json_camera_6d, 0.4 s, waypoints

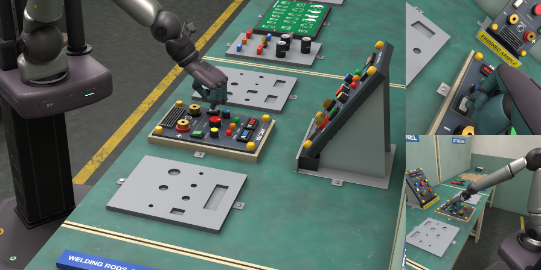R 26 -74 1726, 2 86 51, 94 15 -29, 0, tips 21 44 80, 18 45 123, 6 44 74, -10 40 66, -22 39 59. Base. Camera 870, 0 -86 -51
{"arm": {"position": [0.026, -0.074, 1.726], "rotation": [0.329, -0.484, 0.811, 0.944, 0.153, -0.292], "gripper": 0.000, "thumb": [0.021, 0.044, 0.080], "index": [0.018, 0.045, 0.123], "middle": [0.006, 0.044, 0.074], "ring": [-0.010, 0.040, 0.066], "little": [-0.022, 0.039, 0.059]}, "base": [0.000, 0.000, 0.000]}

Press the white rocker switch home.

{"arm": {"position": [0.043, -0.079, 1.707], "rotation": [0.327, -0.480, 0.814, 0.945, 0.170, -0.279], "gripper": 0.000, "thumb": [0.021, 0.044, 0.080], "index": [0.016, 0.055, 0.127], "middle": [0.006, 0.044, 0.074], "ring": [-0.010, 0.040, 0.066], "little": [-0.022, 0.039, 0.059]}, "base": [0.000, 0.000, 0.000]}
